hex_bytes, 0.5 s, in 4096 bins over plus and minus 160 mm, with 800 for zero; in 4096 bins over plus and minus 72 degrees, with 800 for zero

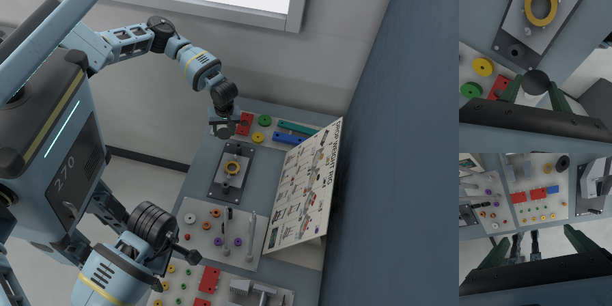R -143 870 307, 0 100 0, -22 0 -98, 110. L -14 1105 884, -1 100 0, -100 0 -8, 54. Base. Camera 1182, 0 81 58, 100 -1 0

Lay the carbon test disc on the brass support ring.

800800800800800800000D1B7517EE800800800A26800800800
